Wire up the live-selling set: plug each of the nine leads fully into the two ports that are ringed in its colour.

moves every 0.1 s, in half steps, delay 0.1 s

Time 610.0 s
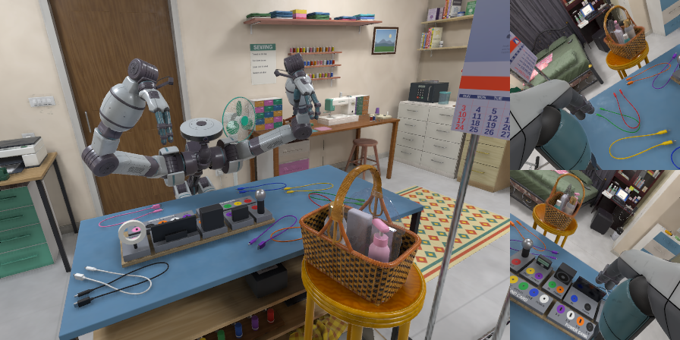C521 R409561514500600500545500411119t521486652i530630654m506630655e324594549 L553561592500600500454500589119t521514652i530370654m506370654e564596679

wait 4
R500502500e494496500 L500502500e501498504
Re493494501 Le503496508
Re490494501 Le504494510
hold
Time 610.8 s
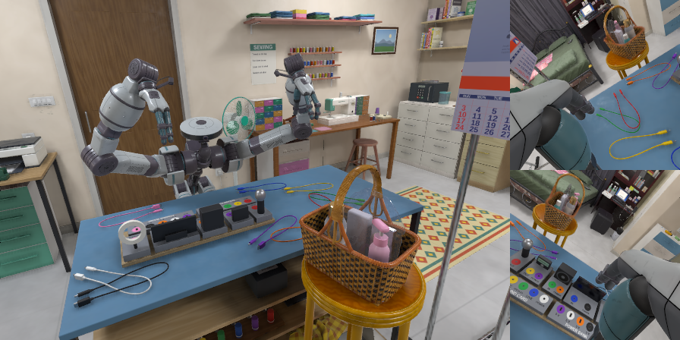C521 R409561514500600499545500411119t521486652i530630654m506630655e323593549 L553561592500600500454500589119t521514652i530370654m506370654e564596680

Re490492501 L501502499e504492510
Le504492513
Re486486506 Le504488516
Re484490504 Le504490516
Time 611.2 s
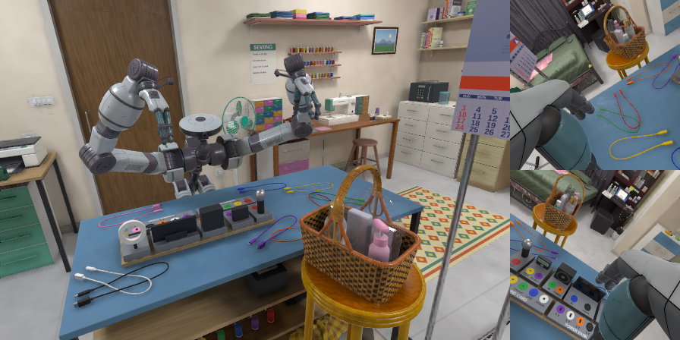C521 R409561514500600499545500411119t521486652i530630654m506630655e321592550 L553561592500600500454500589119t521514652i530370654m506370654e565594682

R501502499e484486504 Le503486517
Re483486506 Le504486518
Re482486507 Le504486521
Re482482507 L501502499e504482521
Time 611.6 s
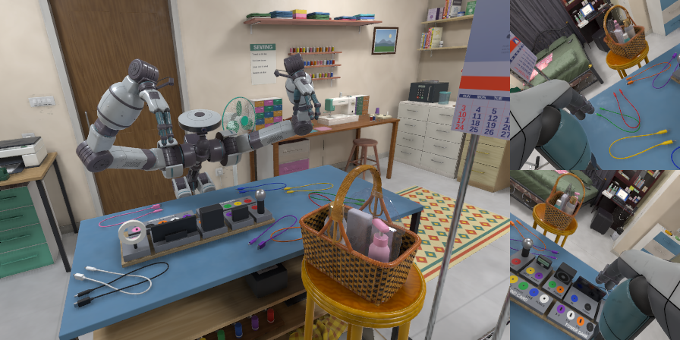C521 R409561514500600499545499411119t521486652i530630654m506630655e317588551 L553561592500600500454500589119t521514652i530370654m506370654e565591687

Re482482507 L500502500e504482524
Re479480510 Le503478525
Re480482508 Le503482523
Re480480508 Le503480523
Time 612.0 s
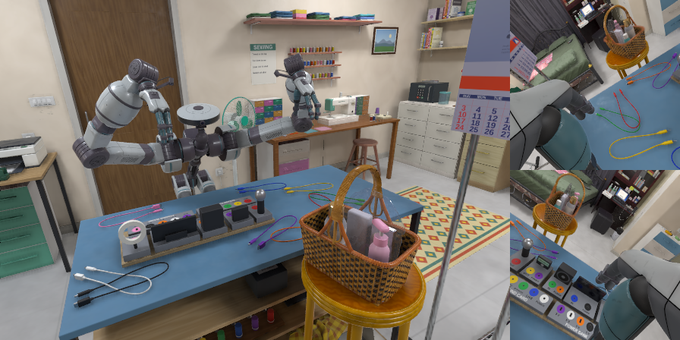C521 R409561514500600499545499411119t521486652i530630654m506630655e315585552 L553562592500600500454500589119t521514652i530370654m506370654e566588690

R500500500e477476511 Le503476528
R499502501e476476513 Le501474530
Re480478511 Le501478524
Re483480508 Le501480521
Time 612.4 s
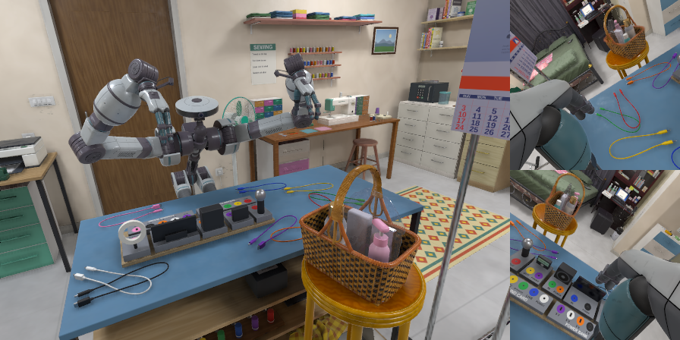C521 R409561514500600499545500411119t521486652i530630654m506630655e310581554 L553562592500600500454500589119t521514652i530370654m506370654e566583695

Re482476510 Le501476524
R500500500e479472513 Le500472528
Re479472513 Le500472525
Re482474513 Le500472525
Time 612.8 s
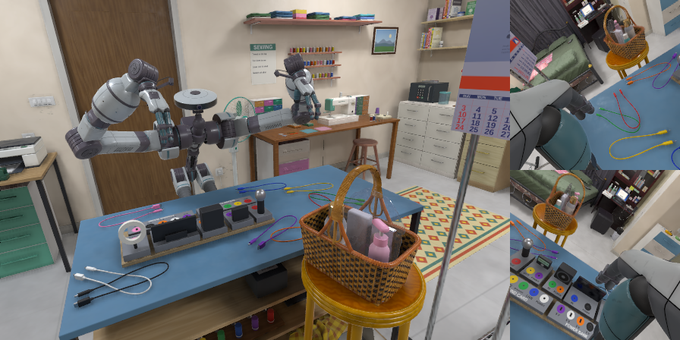C521 R409561514500600499545499411119t521486652i530630654m506630655e306576557 L553561592500600500454500589119t521514652i530370654m506370654e567578700

Re484476510 Le500474523
Re483476511 Le500474523
Re483472511 Le499472524
R500500503e484474510 Le499474521
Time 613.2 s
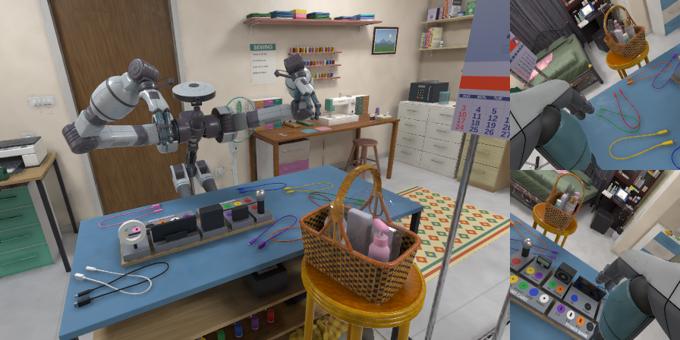C521 R409561514500600499545499411119t521486652i530630654m506630655e303571559 L553561592500600500454500589119t521514652i530370654m506370654e566573705

Re484476510 Le500474520
R500498500e483472511 Le499472521
Re484474510 Le499472521
Re487474510 Le500472520
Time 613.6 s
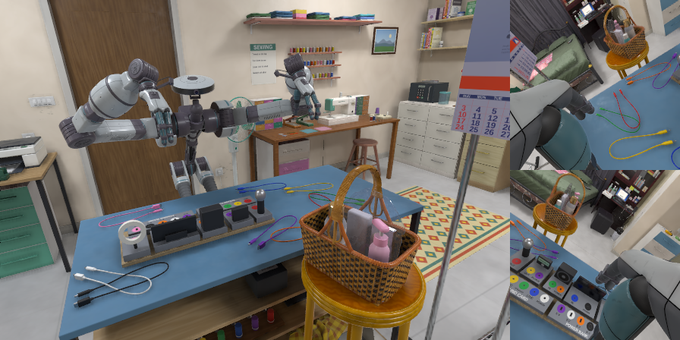C521 R409561514500600499545499411119t521486652i530630654m506630655e299564562 L553562592500600500454500589119t521514652i530370654m506370654e566566710

Re486472511 Le500472520
Re486472511 Le500472520
Re487472510 Le499470518
Re487474510 Le500470517
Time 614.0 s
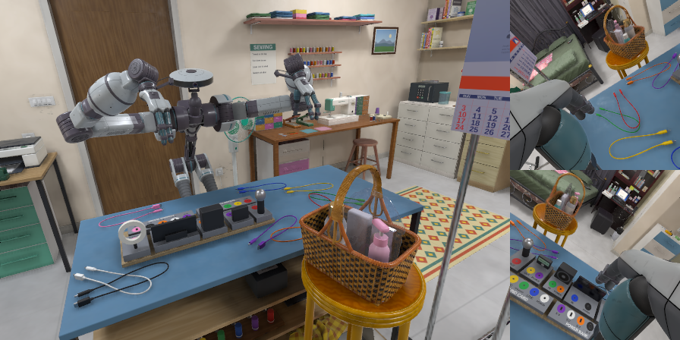C521 R409561514500600499545500411119t521486652i530630654m506630655e297560563 L553561592500600500454500589119t521514652i530370654m506370654e566561713

Re487472510 Le499470518
Re489474508 L500498500e499472516
Re490474507 Le499474516
R501498501e489472508 Le499470516
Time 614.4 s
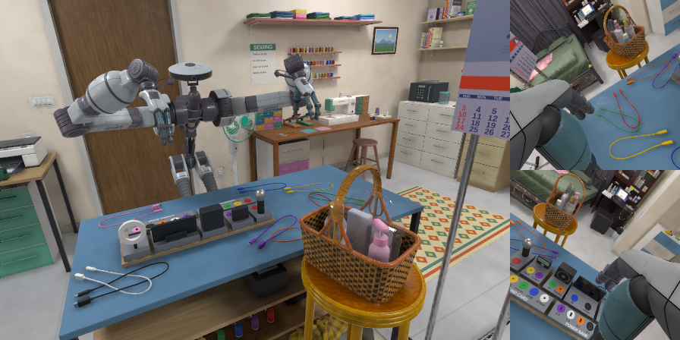C521 R409561514500600499545499411119t521486652i530630654m506630655e294554565 L553561592500600500454500589119t521514652i530370654m506370654e566555716

Re487468510 Le499468518
R499500501e489472508 Le499470516
Re491478508 Le499476513
Re494480506 Le499480510
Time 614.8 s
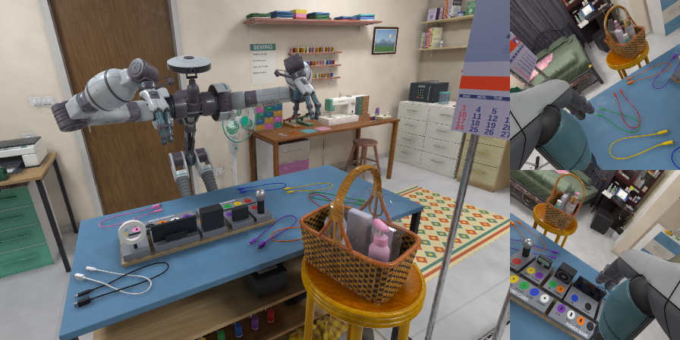C521 R409561514500600499545499411119t521486652i530630654m506630655e292548567 L553561592500600500454500589119t521514652i530370654m506370654e565549719

Re494480506 Le499480510
Re496482504 L500498500e497484508
R501496501e496484504 Le499484507
Re497486503 Le497486506
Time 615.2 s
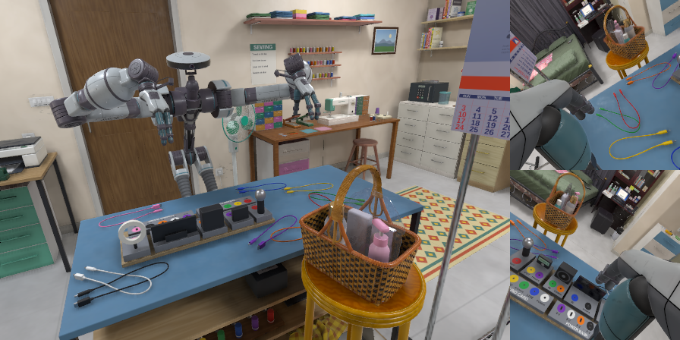C521 R409561514500600499545499411119t521486652i530630654m506630655e291545568 L553561592500600500454500589119t521514652i530370654m506370654e565545721

R500498500e497488503 Le499486507
Re497488503 Le497488506
R500498500
L500496500
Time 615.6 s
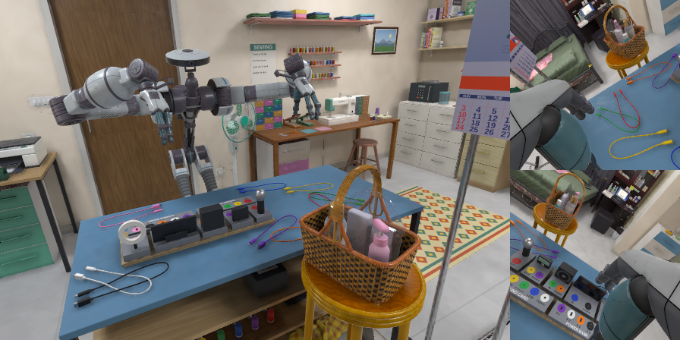C521 R409561514500600499545499411119t521486652i530630654m506630655e290542568 L553561592500600500454500589119t521514652i530370654m506370654e565543722

hold
hold
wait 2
R500496500 L500496500
R499484501e504502499 L499484501e500508494
